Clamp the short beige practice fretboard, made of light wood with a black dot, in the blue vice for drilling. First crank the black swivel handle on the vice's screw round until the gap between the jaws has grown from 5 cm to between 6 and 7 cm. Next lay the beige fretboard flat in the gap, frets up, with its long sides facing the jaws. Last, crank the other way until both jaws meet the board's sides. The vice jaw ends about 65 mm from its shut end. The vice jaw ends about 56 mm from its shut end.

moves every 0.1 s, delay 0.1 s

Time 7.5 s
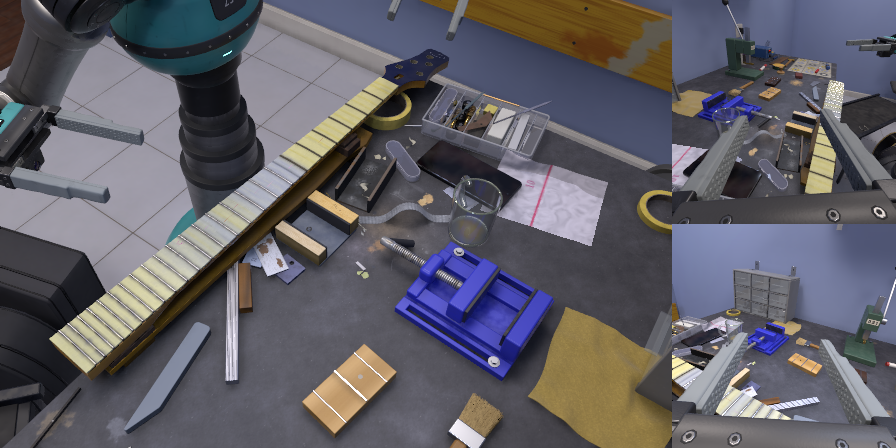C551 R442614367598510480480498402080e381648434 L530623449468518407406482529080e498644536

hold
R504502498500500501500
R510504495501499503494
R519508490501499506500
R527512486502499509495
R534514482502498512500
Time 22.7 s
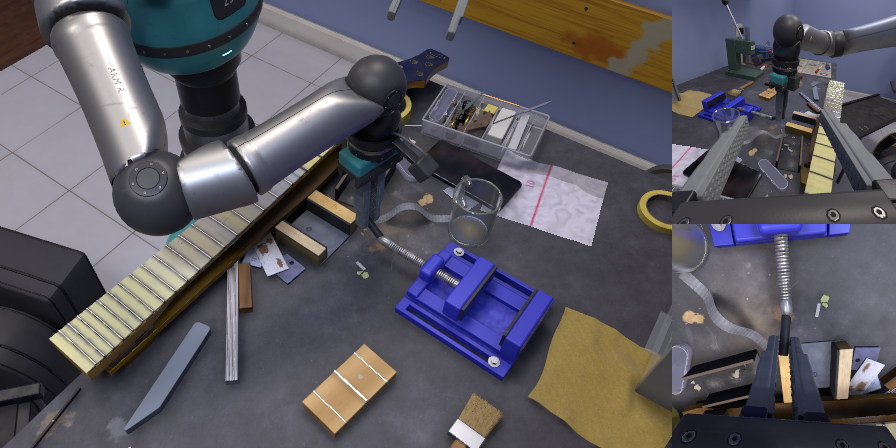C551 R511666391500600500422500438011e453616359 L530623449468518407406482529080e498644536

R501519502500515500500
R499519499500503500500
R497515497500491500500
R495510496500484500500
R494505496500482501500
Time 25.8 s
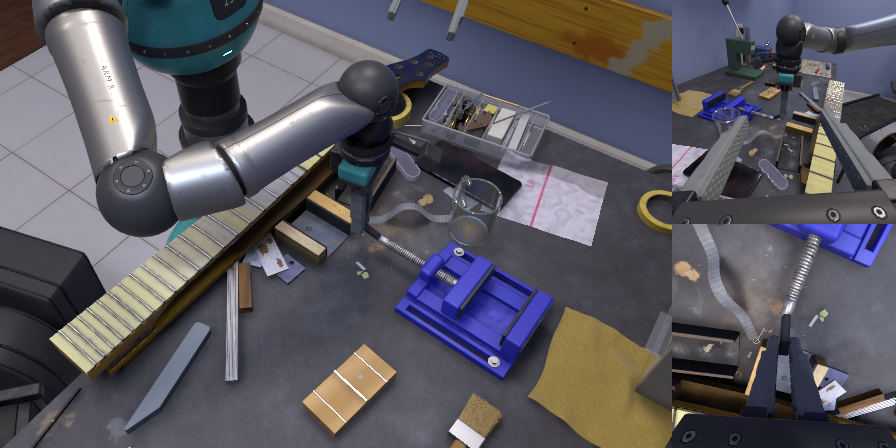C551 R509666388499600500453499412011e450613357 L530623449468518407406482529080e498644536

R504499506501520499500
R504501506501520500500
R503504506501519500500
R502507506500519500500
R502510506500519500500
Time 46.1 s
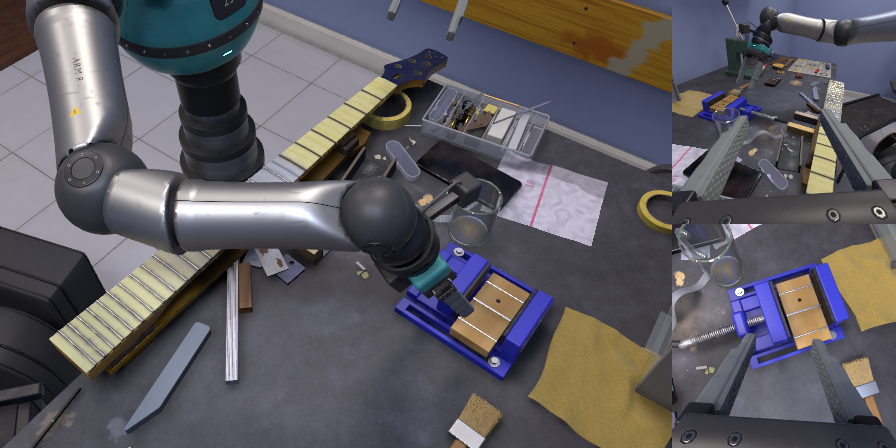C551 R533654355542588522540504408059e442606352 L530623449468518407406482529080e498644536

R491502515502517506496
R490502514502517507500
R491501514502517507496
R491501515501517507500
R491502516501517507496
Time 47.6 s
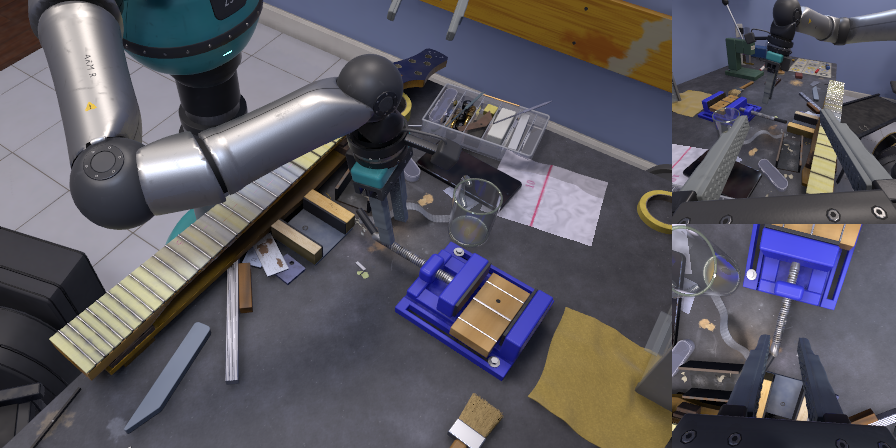C551 R518656380516599500444509418030e448606354 L530623449468518407406482529080e498644536

R490501516502517506500
R490502516502516507496
R490503516501516507500
R490505515501515506500
R491510513501511504500
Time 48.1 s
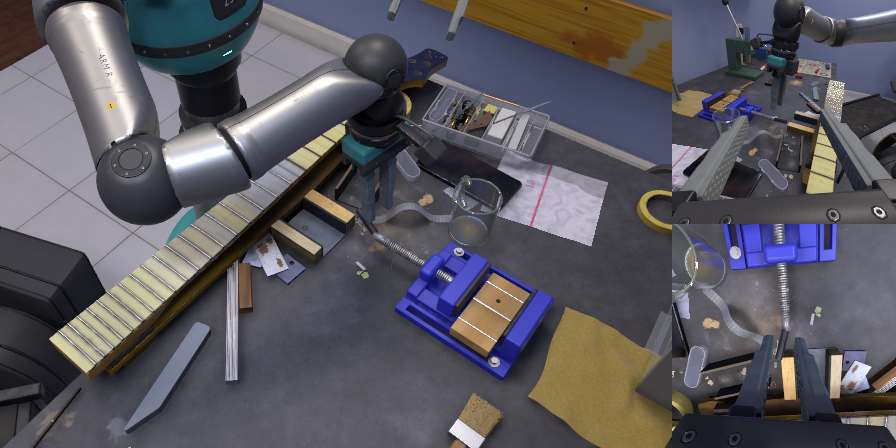C551 R513657388505600499422503437022e452607356 L530623449468518407406482529080e498644536

R493516510501507503500
R495520507501504502500
R497520503
R499516501
R499511500
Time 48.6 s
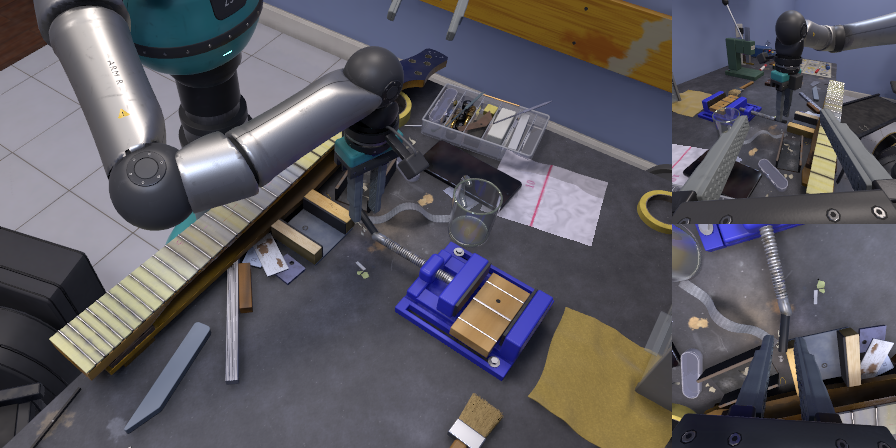C551 R510666392500600501415500447022e453613358 L530623449468518407406482529080e498644536

R500505500
hold
hold
hold
R500500500500500500488
hold
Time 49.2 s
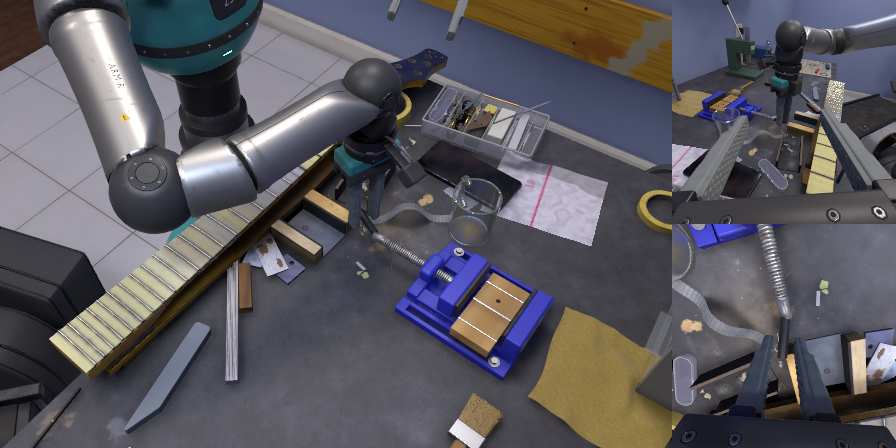C551 R510668392500600500415500447022e452613358 L530623449468518407406482529080e498644536

hold
hold
R500499500500502500497
R500498501500506500500
R499495500500503500500
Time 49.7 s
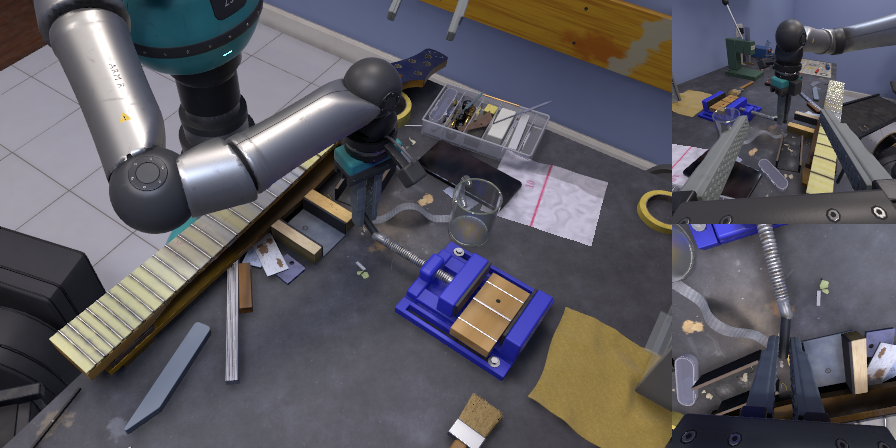C551 R510668393500600501413500451011e453613358 L530623449468518407406482529080e498644536

R497493497499492500500
R495492495499484500500
R495494494500481501500
R494496495500480501500
R494498495500481501500
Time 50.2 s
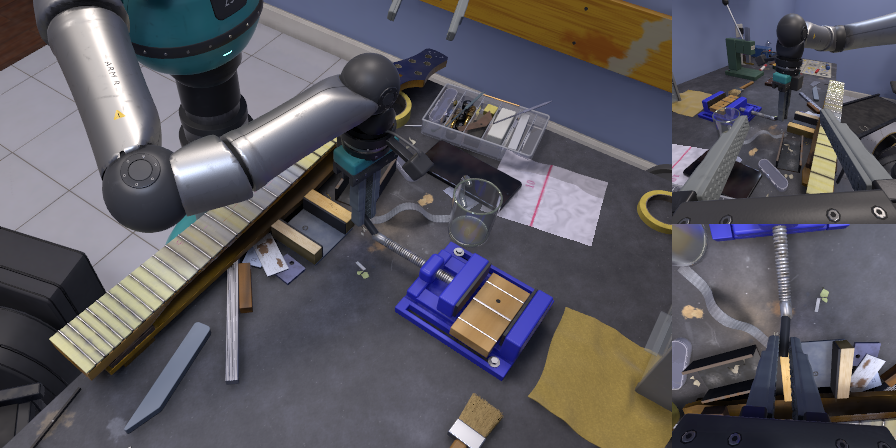C551 R509665391501600500429501430011e451611356 L530623449468518407406482529080e498644536

R493500495500481501500
R493502495499481501500
R493505496499480501500
R494508496500480501500
R495513496500481501500
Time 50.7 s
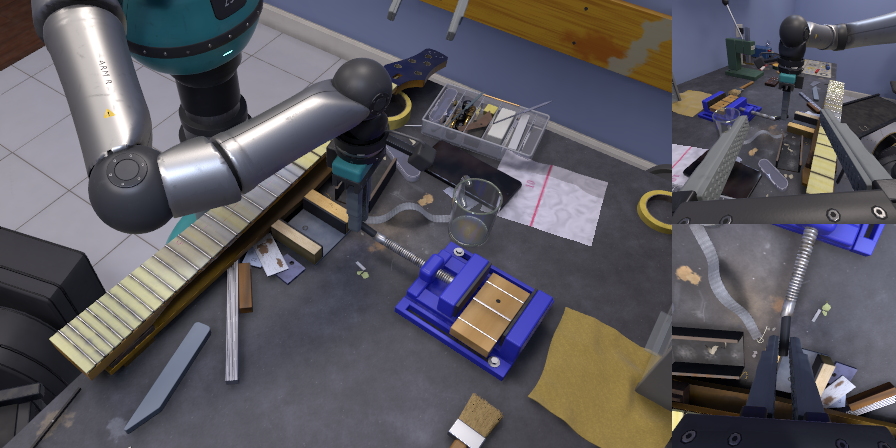C551 R507667389501600501459501409011e448610355 L530623449468518407406482529080e498644536

R497518497499482501500
R499519500
R501517503500503501500
R502512506501513500500
R501506507501518500500
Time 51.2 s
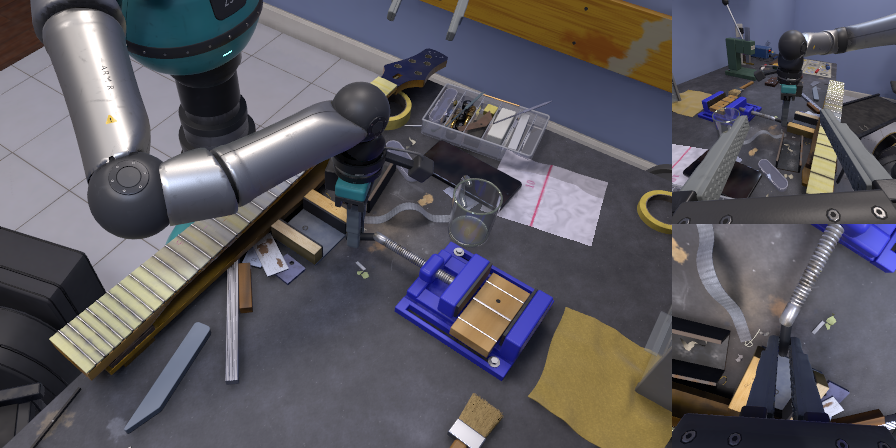C551 R507674388501600500464500407011e448614356 L530623449468518407406482529080e498644536

R501503508501519501500e504502502
R502501508501519501503
R503501509500519501505
R505500507500519500500
R505499506500519500500
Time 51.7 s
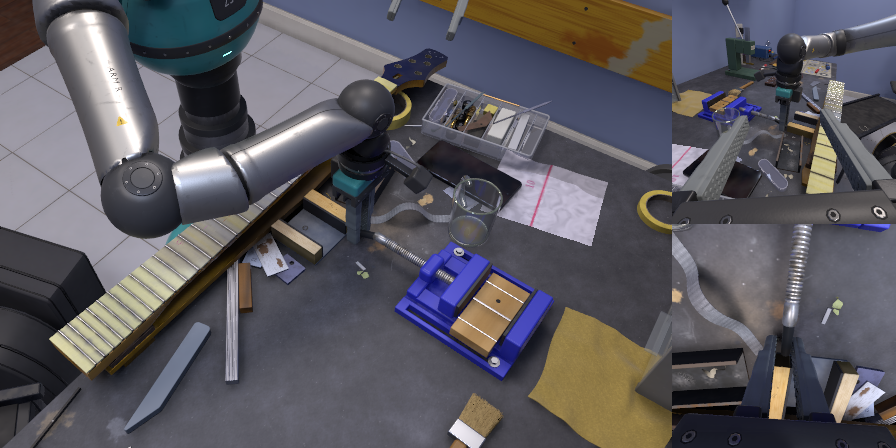C551 R508675392500600500434500425017e451615358 L530623449468518407406482529080e498644536

R505498505500518500500
R503498504500516499500
R501499501500515499500
R499499499500511500500
R499500498500505500500
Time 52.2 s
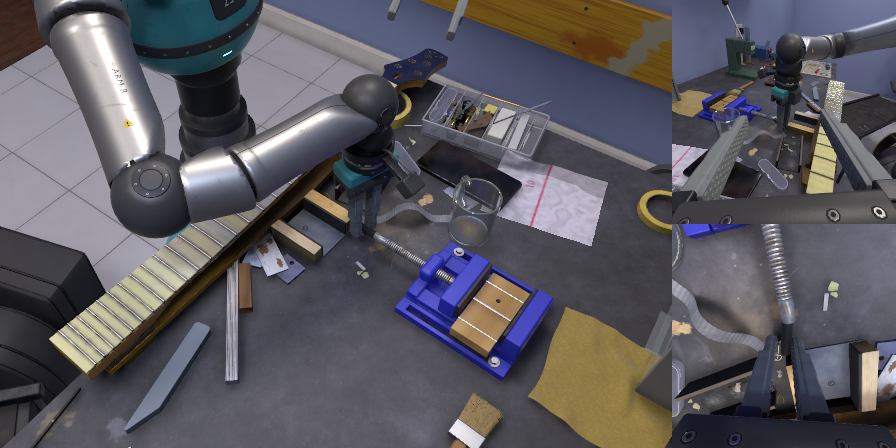C551 R510675393500600500416500446016e452617359 L530623449468518407406482529080e498644536

hold
R500500500
hold
R500500500500500500494
hold
R500500500
hold
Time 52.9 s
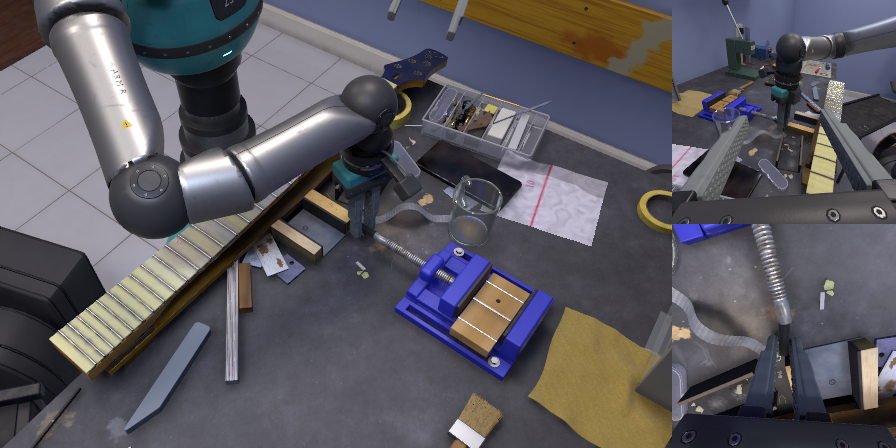C551 R509675392500600500415500448012e451617359 L530623449468518407406482529080e498644536

R500497501500503500500
R501492502500508500497
R502486501500507500500
R502482498500502500500
R501482495500495500500
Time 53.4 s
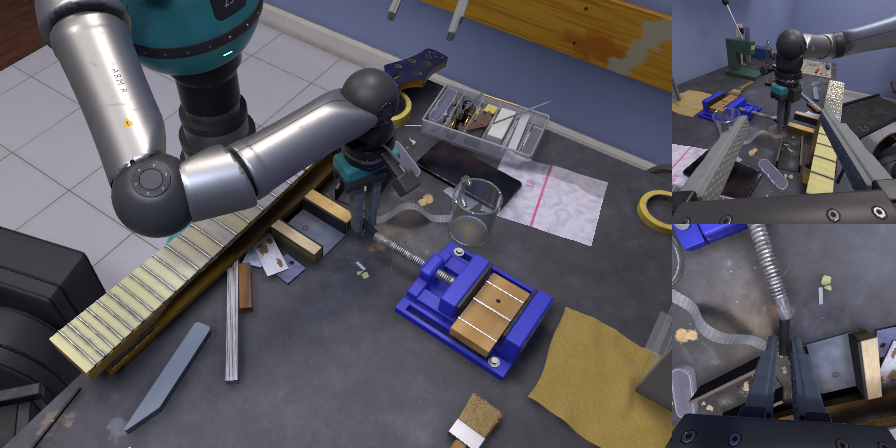C551 R510671393500600500411500454012e452615359 L530623449468518407406482529080e498644536

R499486493500488501500
R497491492499483501500
R496495493499481500500
R496497493499481500496
R495499494500481501508
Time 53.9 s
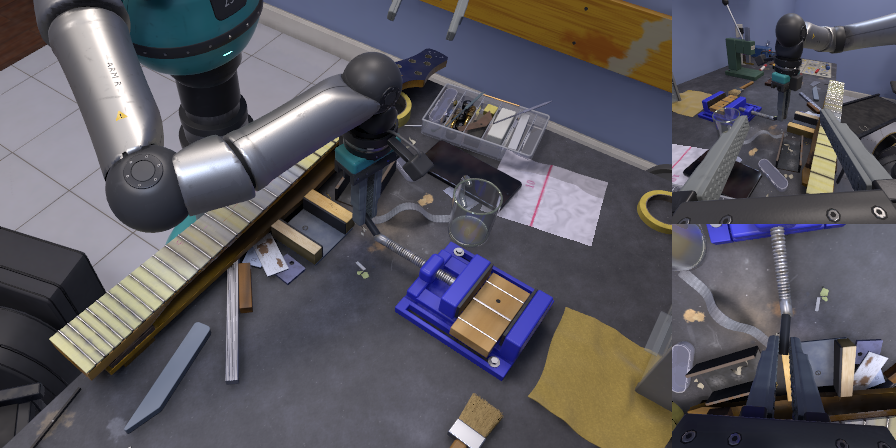C551 R510665391501600500426501432011e451612357 L530623449468518407406482529080e498644536

R495501494500480501500
R494504495499480501500
R494506496499481500500
R494509497500481501500
R495513497500481501500
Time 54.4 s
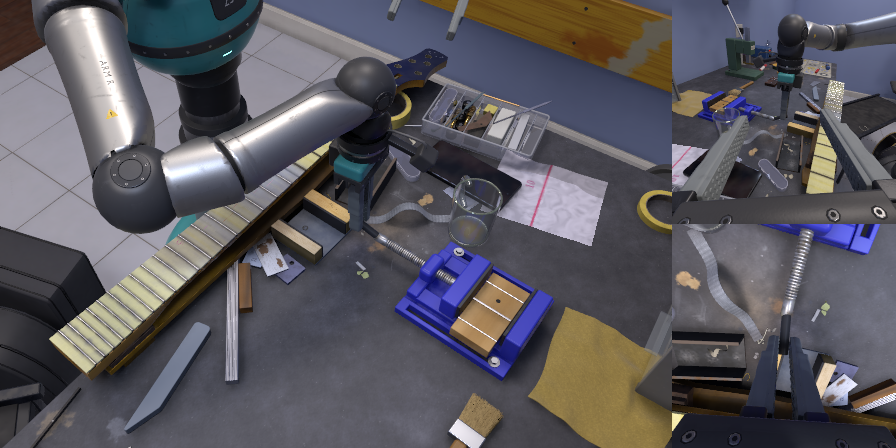C551 R508666389501600500455501411011e449611355 L530623449468518407406482529080e498644536

R497518498500482500500
R499519500500490500500
R502517501500503500500
R503512505501513500500
R503506506501517500500
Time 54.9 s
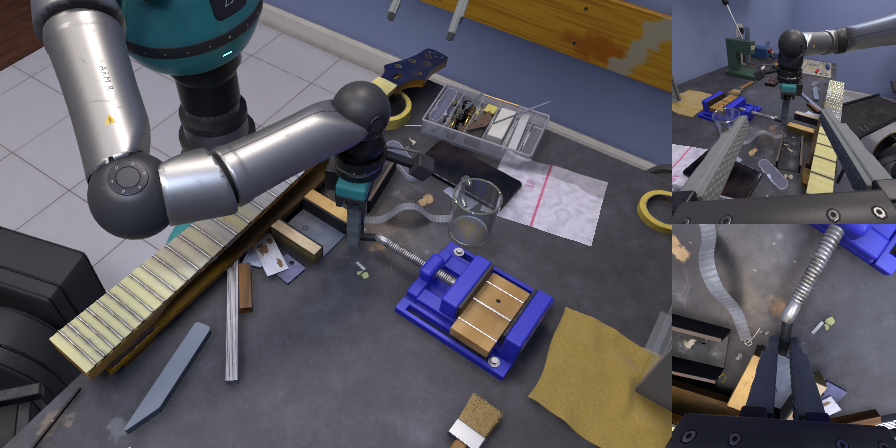C551 R507674388500600500467500406011e448614356 L530623449468518407406482529080e498644536

R503502508501518500500
R504500508500519500500
R504500509500520500514
R505499509501520500505
R506499509501518500500
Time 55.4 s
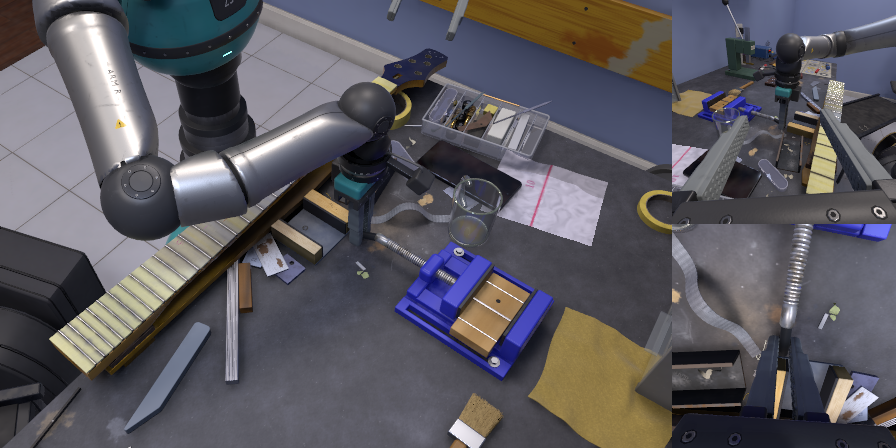C551 R509675390500600499436499423011e450616358 L530623449468518407406482529080e498644536

R506498509501517500500
R503498506500516499500
R501498502500515499500
R500499499500512500500
R500500499
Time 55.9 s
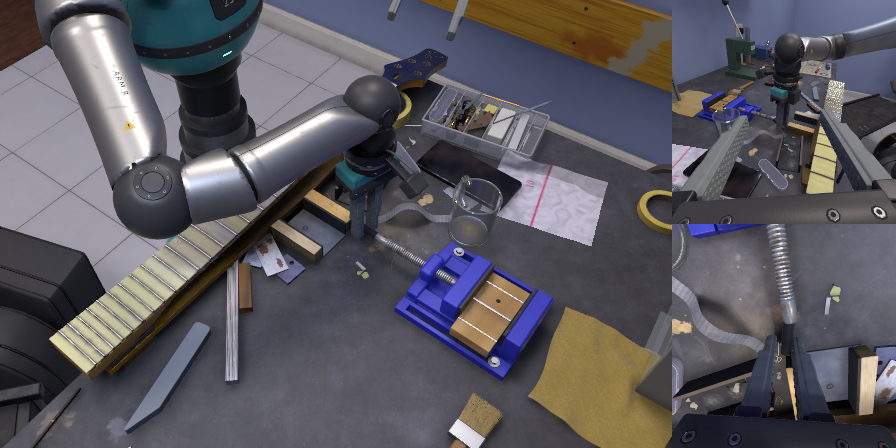C551 R510674392500600500416500446016e452618359 L530623449468518407406482529080e498644536

hold
hold
R500500500500500500494
hold
hold
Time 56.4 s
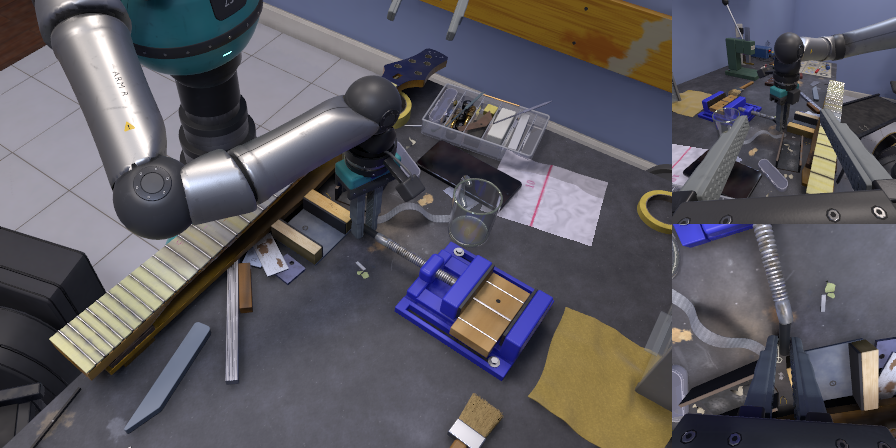C551 R510675392500600500415500448012e452618359 L530623449468518407406482529080e498644536

hold
R500497500500503500500
R501492501500508500500
R501486501500508500497
R502482498500502500500
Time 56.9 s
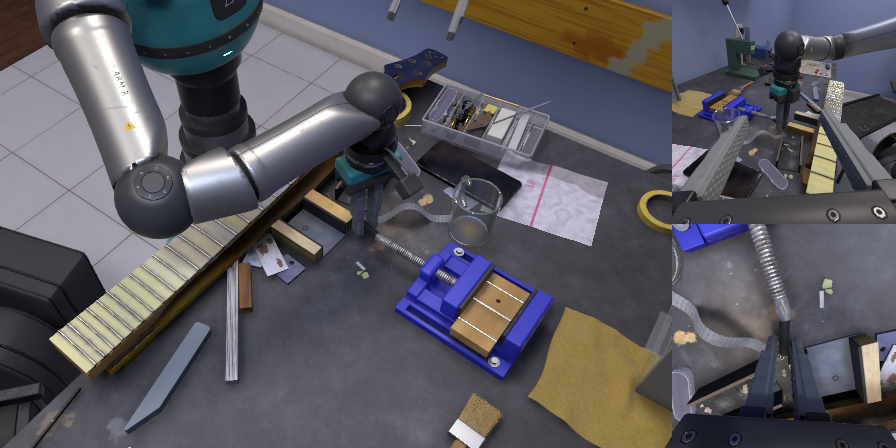C551 R510672393500600500411500455012e452617360 L530623449468518407406482529080e498644536

R501482495500494500500
R500486493499487500500
R497491492499483500496
R497494493500481500508
R496496493499481500500
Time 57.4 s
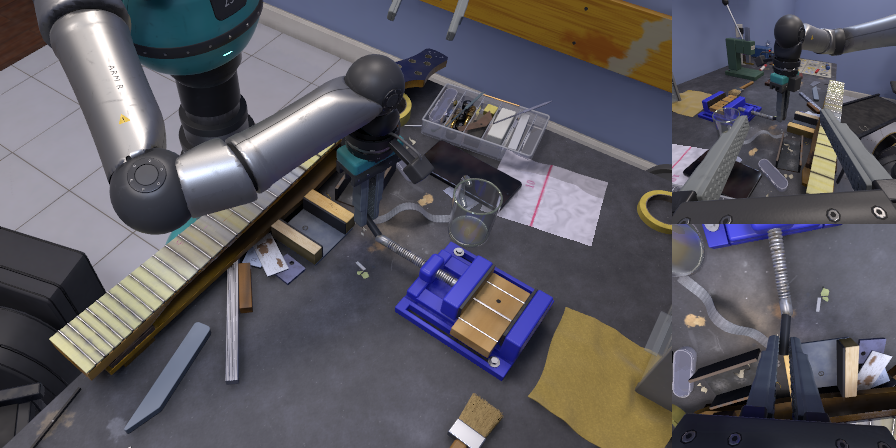C551 R510666391500600501424501435011e452613358 L530623449468518407406482529080e498644536

R496499494499481500500
R495502495500480501500
R495503495500480501500
R494506496499481500500
R494508497499481500500
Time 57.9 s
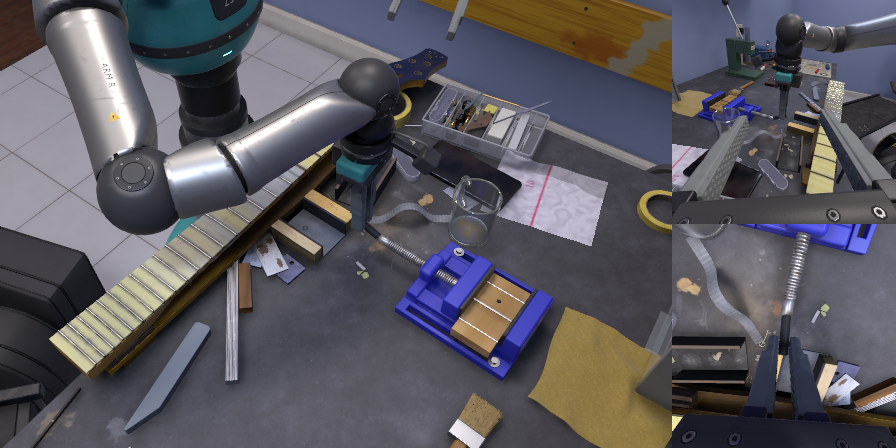C551 R509666389500600501449501414011e450612356 L530623449468518407406482529080e498644536

R495513498500481501500
R497518499500482501500
R499519500
R502517502501503500500e501504502
R503512504501513500500
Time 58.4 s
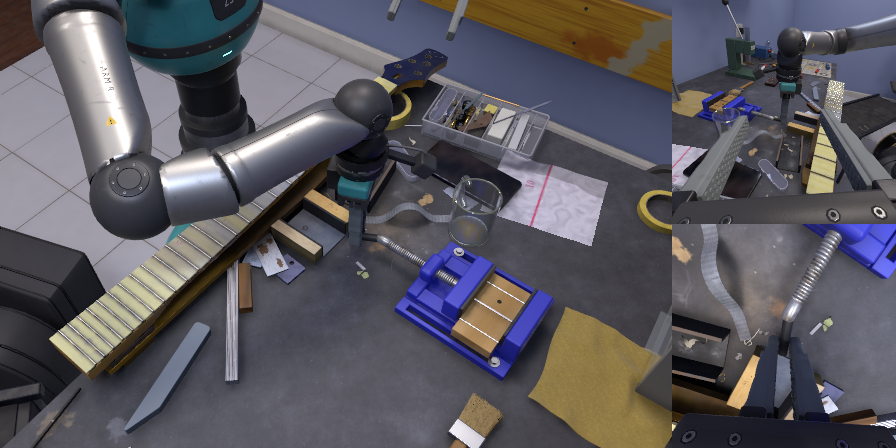C551 R508674387500600500469500405012e448614356 L530623449468518407406482529080e498644536

R503506506501517500500
R503502508501519500500
R503501509500519500500
R504500509500519500515
R505499510501519500505
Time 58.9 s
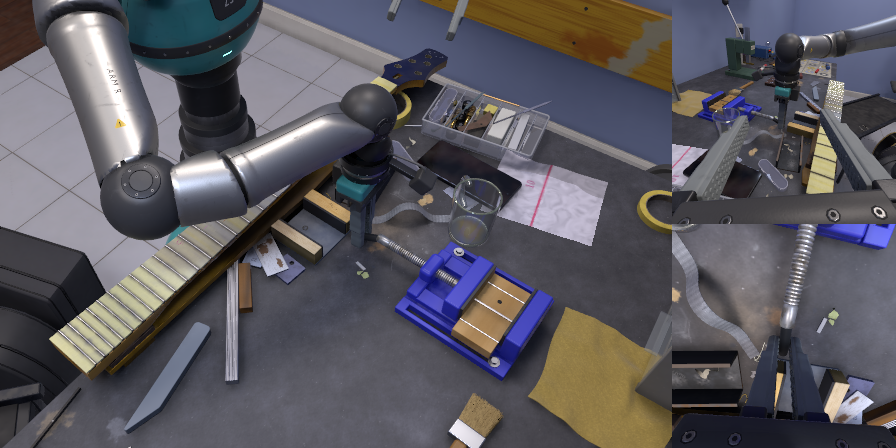C551 R509675390500600499439500421016e450616358 L530623449468518407406482529080e498644536

R505499508501519500500
R504499506501518500500
R503499505500516500500
R501499502500515499500
R499499500500512499500
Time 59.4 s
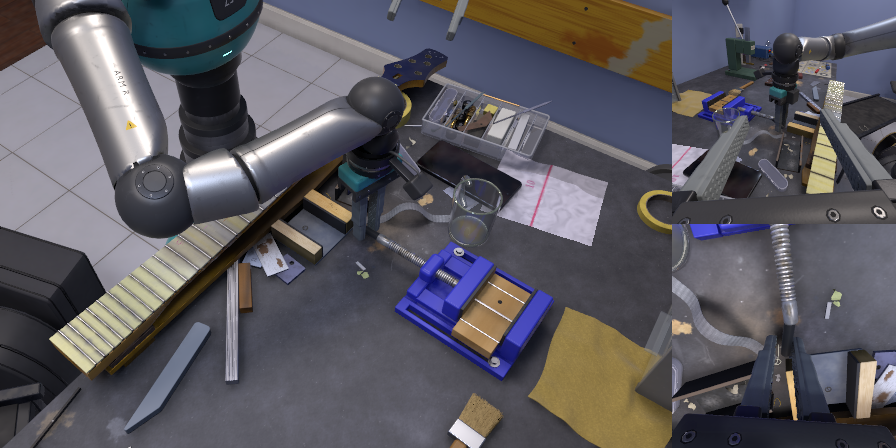C551 R511675392500600500419500442016e452618360 L530623449468518407406482529080e498644536

R499500499500506500500
R500500499
hold
hold
R500501499500497500500
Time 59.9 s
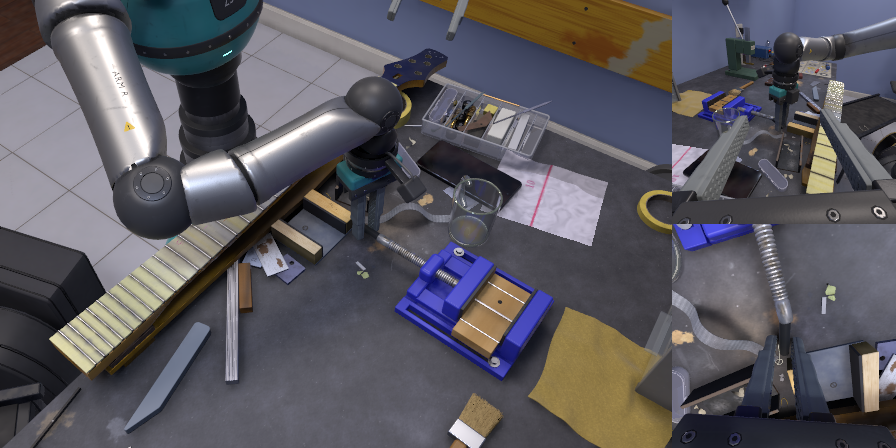C551 R511675392500600500414500448016e452618360 L530623449468518407406482529080e498644536

R499502499500495500500
R499502499
hold
R500500500500499500500
R500500500500499500494
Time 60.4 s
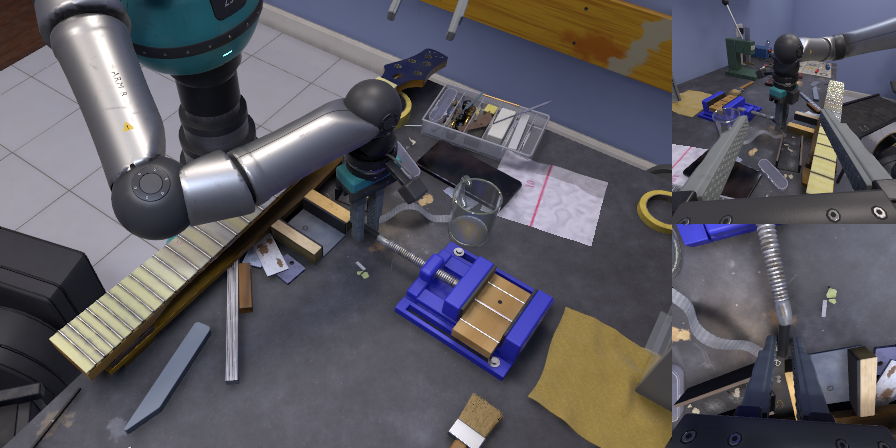C551 R510675391500600500417500444016e451618359 L530623449468518407406482529080e498644536

hold
hold
R500500500500501500497
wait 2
R500499500500501500500
R501497501500507500500
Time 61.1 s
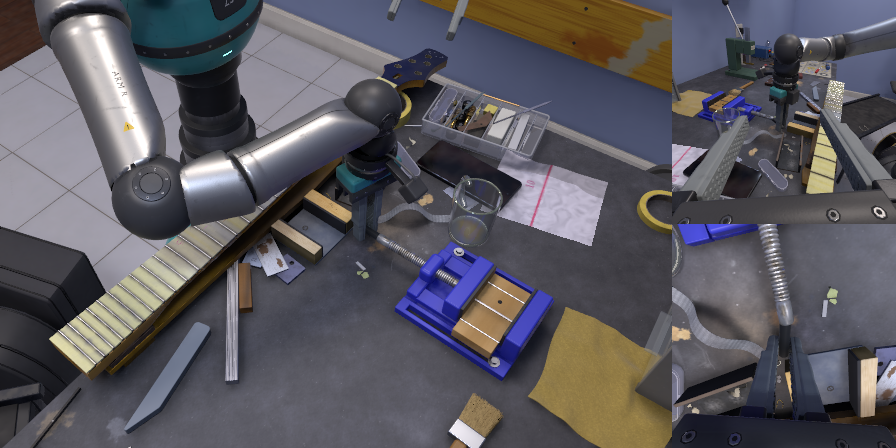C551 R510675391500600500417500444012e451618359 L530623449468518407406482529080e498644536

R502494502500512500500
R501493501500510500500
R500492500500506500507
R500492499
R500492499
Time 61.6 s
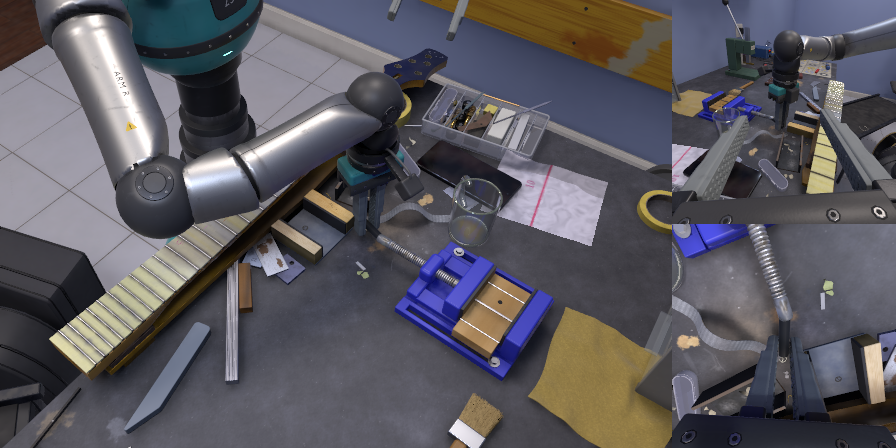C551 R511673392500600500411500455012e452618360 L530623449468518407406482529080e498644536

R501494500
hold
hold
hold
hold
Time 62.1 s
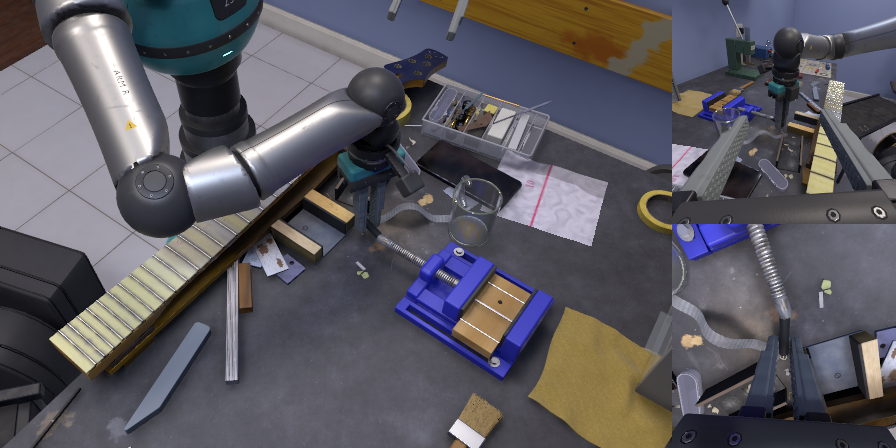C551 R511672392500600500410500456012e453617360 L530623449468518407406482529080e498644536

hold
R500497499500501500515
R500498499500501500510
hold
R499501501
R499498501
R499493501
